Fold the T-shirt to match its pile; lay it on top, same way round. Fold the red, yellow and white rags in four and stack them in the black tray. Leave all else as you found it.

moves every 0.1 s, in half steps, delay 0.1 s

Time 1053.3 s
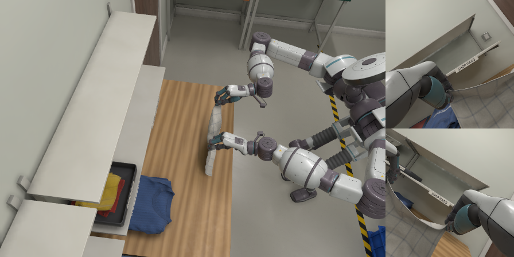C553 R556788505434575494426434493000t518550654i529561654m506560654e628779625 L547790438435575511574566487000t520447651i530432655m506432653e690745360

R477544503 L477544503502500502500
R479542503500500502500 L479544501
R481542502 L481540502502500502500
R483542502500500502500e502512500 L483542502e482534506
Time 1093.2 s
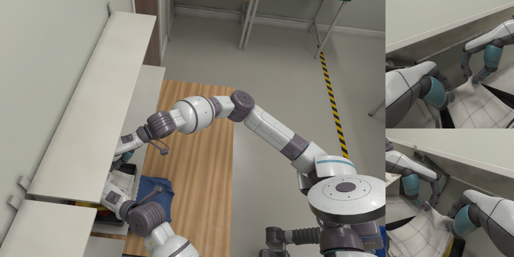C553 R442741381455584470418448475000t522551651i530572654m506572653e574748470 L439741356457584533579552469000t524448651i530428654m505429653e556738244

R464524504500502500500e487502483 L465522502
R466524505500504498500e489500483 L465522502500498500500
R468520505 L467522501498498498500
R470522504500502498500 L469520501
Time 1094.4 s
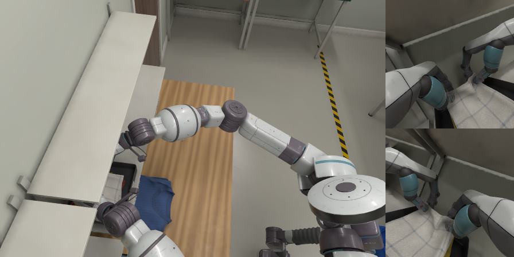C553 R424755383459587473413454482000t522551651i530572654m506572653e565751456 L421755358463587532583546470000t524448651i530428654m505429653e548744259

R485516503501504494500 L484518500499500496500e496496518
R487516501 L485516501497500495500e493502521
R487516501503502497500 L488516499497498495500
R489512502501502496500 L490512500499498496500
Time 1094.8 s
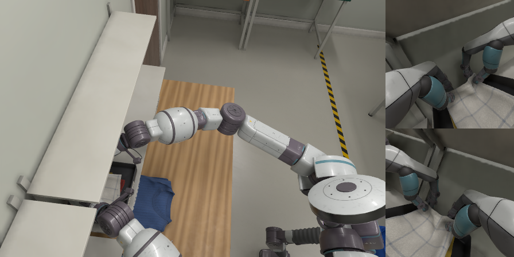C553 R421758383462589475411457483000t522551651i530572654m506572653e563752453 L419758358467589531585543469000t524448651i530428654m505429653e547744263

R494508501501502496500 L494512501498500498500
R498504502 L496506499498500498500
R500500502 L498502500
R500500502
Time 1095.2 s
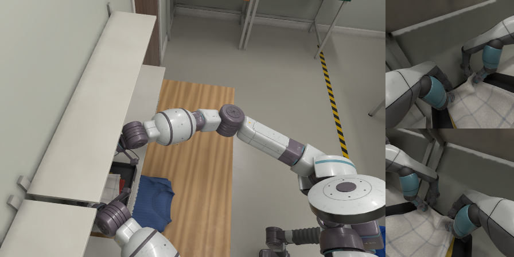C553 R420760383463590475410459483000t522551651i530572654m506572653e562752451 L418760358469590530586540469000t524448651i530428654m505429653e546745265

hold
hold
R500502500501502496500i500485495 L498500498498500498500t500484494
R498504500501502494500t501514495i500487496m500495498 L498502500t499487495i500513495m501503499
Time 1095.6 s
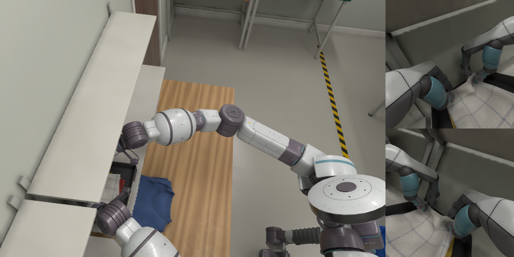C553 R420760383463590476410459484000t522551651i530572654m506572653e562752451 L418760358469590530586540469000t524449651i530428654m505429653e546745265

R498502502501502494500t501510497i499489497m500497499 L498502500499500496500t499490496i500511496m501502499
R498502500t501509497i499490497 L498504500499500496500t499491497i499510497m500502500
R500502500501502496500t500506498i499493497m500498499 L498502500497500495500t498495499i499507498m500501500
R500504502501502494500t500498500i500499499m500499500 L500502500497500495500t497503501i499502499m500499501
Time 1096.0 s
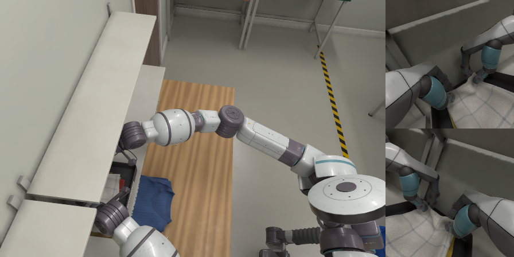C553 R420761383467592477408463485001t522550652i530571655m506572654e561751449 L417761358472592529588537469000t524449651i530428655m506429654e545745267

Rt499492502i500503500m500502501 L500500500t497508502i500498500m500497501
R500500500501500496500m500501501 L498500500498500498500t498508502m500498501
Rt499490501i500506500m500505500 L500500500498500498500t498511501i500494500m500495500
R502498498500500498500t500497500i500502500m500501500 L504498501498500498500t500504500i500498500m500499500
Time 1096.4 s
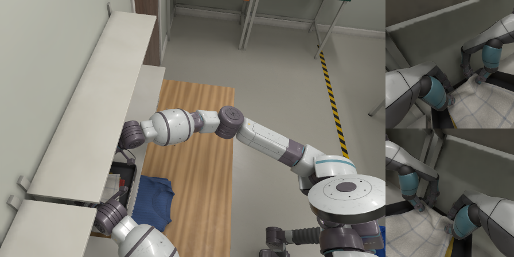C553 R420761383470593477407466485011t521542653i530574654m506574654e560750447 L417761358474593528588534468012t521458654i530426654m506426654e545745269

R506500501500500498500t500496500i500504500m500504500 L505498497498500498500t500504500i500496500m500496500
R506498499500500498500t500494500i500506500m500506500 L506498499t500505500i500495500m500494500
R504500499500500498500i500506500m500507500 L504498499500500498500t500506500i500494500
R502500498 Lm500496500
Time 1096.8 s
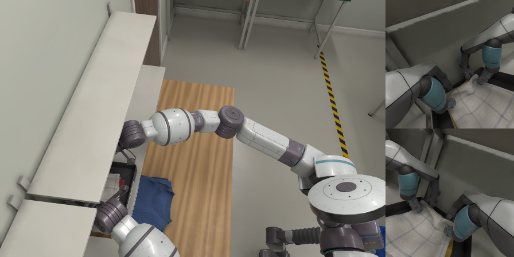C553 R421761383471593478407467485024t521536653i530580654m506580654e561750448 L418761358476593527589533468024t521464653i530420654m506419654e545744269

R500498500500500500500 L500498500
R500494500500500502500t500499500i500501500 L500496500502500502500m500499500
R502492500499500506500t500498500i500501500m500501500 L502492500503500505500t500501500i500499500m500499500
R502488500499502506500i500501500 L502490498503500507500m500499500
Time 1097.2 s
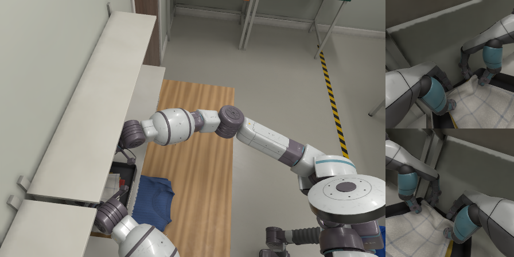C553 R421760383470593478407466485028t521534653i530582654m506582654e561749448 L418760358475593528589534468028t521466653i530418654m506418654e545744268

R502486502498502508500i500502500m500501500e509494516 L502486498502500509500t500502500i500498500m500498500
R502482502498502510500t501498500m500501500 L501482496502500509500
R503482503500502510500m500501500 L503482497502500509500e506494483
R505478503500500510500i500501500m500501500 L505480497504500509500i500499500m500499500e506488481
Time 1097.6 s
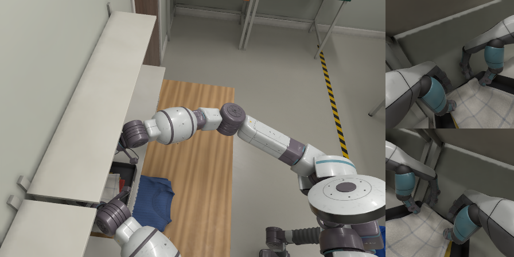C553 R421756384463590477410459487032t521532653i530584654m506584654e563748452 L418756357468590529586540469032t521468653i530416654m506416654e546743264

R510478502500500510500m500501500 L507480495504500511500t501501500
R512478503499502512500 L512478494504500511500
R514480501499502512500 L513478495504500511500
R514482501500500510500t500499500 L513482497502500509500
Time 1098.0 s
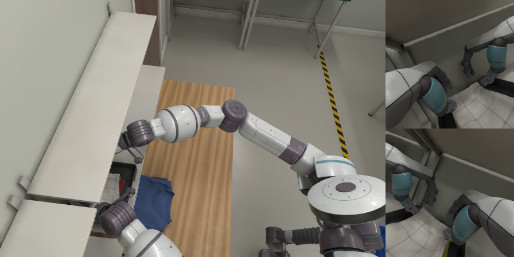C553 R423751384455586477413452488033t522532653i530585654m506585654e565748457 L420751356461586532582548470033t522469653i530415654m506415654e549742258

R512486501 L511488498501500506500
R508490500499500504500 L507490497501500504500
hold
hold
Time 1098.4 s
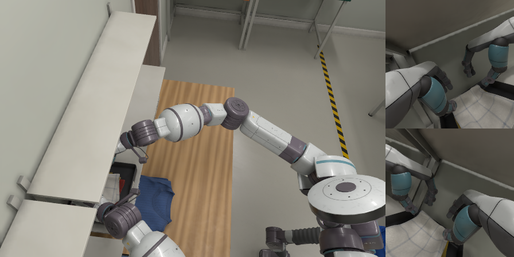C553 R425749384452585477415448488034t521531653i530585654m506585654e567748459 L422749356458585532581551471033t522469653i530415654m506415654e550741256

hold
hold
R508498500t500499500i500501500m500501500e506494508 L508498500500498502500t500501500i500499500m500499500
R519494498502500502500t500498500i500502500m500502500e511488515 L519494498t500502500i500498500m500498500
R531486497503502503500i500503500m500503500 L532488495500498502500t500503500i500497500m500497500
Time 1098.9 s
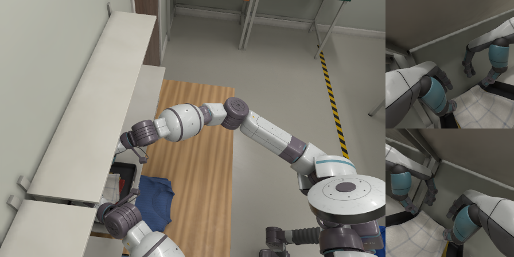C553 R425749384452585477415449488034t521531653i530585654m506585654e567748460 L422749356457585532581552471034t522469653i530415654m506415654e550741255

R542486495503504503500i500502500m500502500 L543488491497496503500t500502500i500499500m500499500
R553484493503504503500t500497500i500503500m500503500 L552484489497496505500t500503500i500497500m500497500e522482458
R562488496503504503500t500498500i500501500m500501500 L560488487497496503500t500501500i500499500m500499500e522484456
R569492495503504503500t500495500i500504500m500504500 L566492488497496503500t500505500i500495500m500495500e525488452
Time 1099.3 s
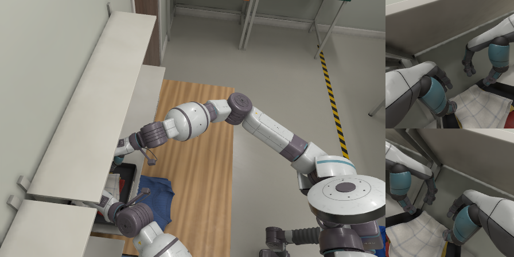C553 R434746384449584480416447489039t521529653i530588654m506588655e571746466 L431746354454584530580554472039t521472653i530413654m506412654e553739248

R571496495505504503500t500498500i500501500m500501500 L571496487495496503500t500501500i500499500m500499500
R574500498505506503500t500496500i500504500m500504500 L575500484495494503500t500504500i500496500m500496500
R580502500508506502500t500499500i500501500m500501500e534494538 L578504481493494505500t500501500i500499500m500499500e529492453
R585504503508506502500t500496500i500505500m500505500e538490539 L583504478493494505500t500505500i500496500m500496500e531490454
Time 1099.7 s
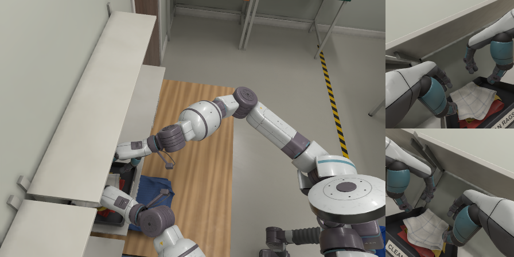C553 R451745383445582486418444491047t521524653i530592654m506592655e580745477 L448745351449582525578556474046t521475653i530409655m506408655e561737235

R588502508508506502500t500499500i500501500m500501500e540492540 L585502476493494503500t500501500i500499500m500499500e530492456
R590502510506506501500t500496500i500504500m500504500e541496538 L585502476494494501500t500504500i500496500m500496500e530494456
R588504509504504499500t500498500i500501500m500501500e541496536 L583506476494496501500t500501500i500499500m500499500e532492458
R586506509t500495500i500504500m500504500e541498536 L581506475t500504500i500496500m500496500
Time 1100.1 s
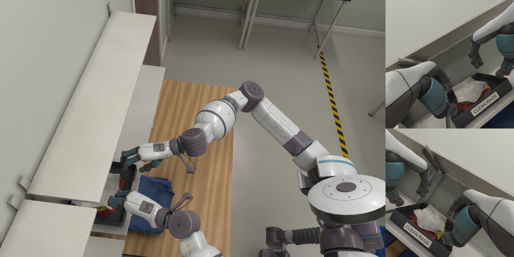C553 R468745385442581492419442491051t521522653i530594654m506594655e587745483 L464745346445581520578558475051t521478653i530406655m506406655e566736227

R584506511502500498500t501499500i500501500m500501500e543500536 L579506475t500501500i500499500m500499500
R584508511t501496500i500504500m500504500e544500534 L579510475t500504500i500496500m500496500
R581512512t500499500i500501500m500501500e544504534 L578512472t500501500i500499500m500499500
R573514512t500495500i500504500m500504500e539502527 L569512475t500505500i500496500m500496500
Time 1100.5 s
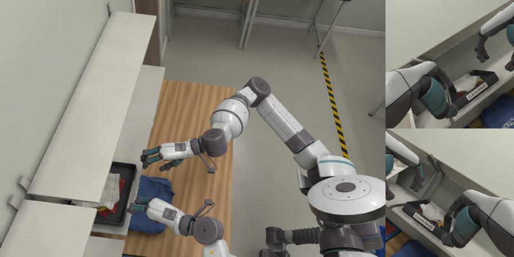C553 R486746388442581493420441491058t521519653i530597654m506597655e596745492 L482747341445581518577558475057t521480653i530403655m506403655e574737217

R563514510t500499500i500501500m500501500 L558512478t500501500i500499500m500499500
R547512509t500496500i500504500m500504500 L545512483t501504500i500496500m500496500
R531508507t500494500i500506500m500506500 L529510488t501506500i500494500m500494500
R514504503t500490500i500510500m500509500 L513506495t500510500i500491500m500491500
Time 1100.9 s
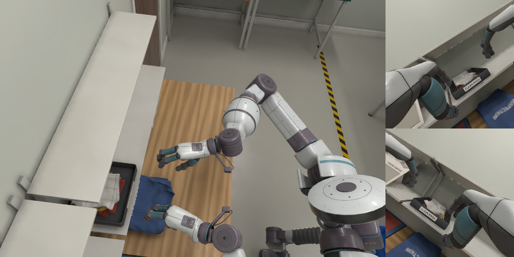C553 R500749390442581493419441491064t521516653i530600654m506600655e604747498 L495749336445581518577558475063t521484653i530400655m505400655e580738210

R504502501t500489500i500511500m500511500 L502502498t500511500i500489500m500489500
Rt500489500i500511500m500511500 Lt500512500i500489500m500489500
Rt500489500i500511500m500511500 L500500500t500512500i500489500m500489500
Rt500489500i500511500m500511500 Lt500511500i500489500m500489500
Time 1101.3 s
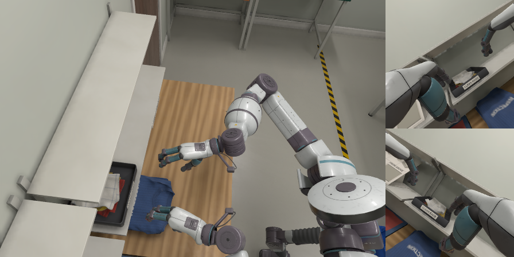C553 R502749390443582494419442491092t521502653i530615655m506615655e605747498 L497749336445582518578557475092t521498653i530386655m505386655e581739209

Rt501491500i499507501m500511500 Lt500509500i500491500m500489500
Rt500490499i500508499m500510500 Lt500510499i500490499m500489500
Ri500506499
Rt500496499
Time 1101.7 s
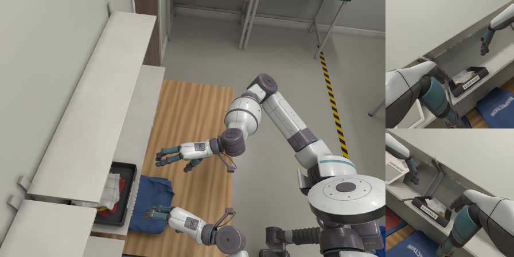C553 R502749390443582494419442491118t521488652i530626655m505628655e605747498 L497749335445582518578557475119t521512652i530372654m505372655e581739209

hold
hold
hold
hold
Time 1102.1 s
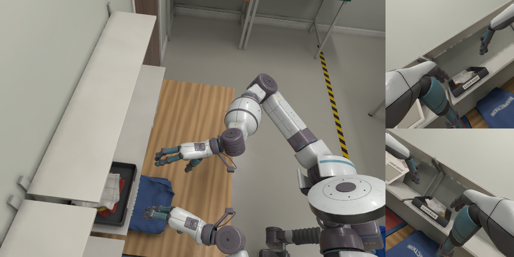C553 R502749390443582494419442491119t521486652i530630653m505630655e605747498 L497749335445582518578557475119t521514651i530370653m505370655e581739209

hold
hold
hold
hold
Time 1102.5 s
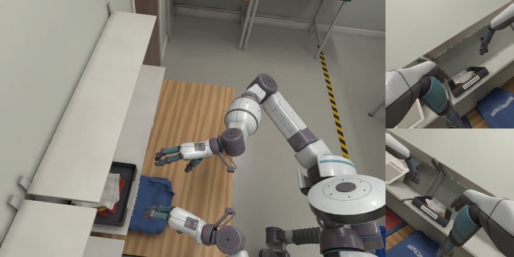C553 R502749390443582494419442491119t521486652i530630653m505630655e605747498 L497749335445582518578557475119t521514652i530370653m505370655e581739209

hold
hold
hold
hold
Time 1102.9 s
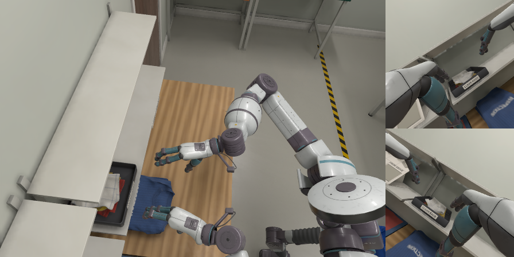C553 R502749390443582494419442491119t521486652i530630653m505630655e605747498 L497749335445582518578557475119t521514652i530370653m505370655e581739209

done
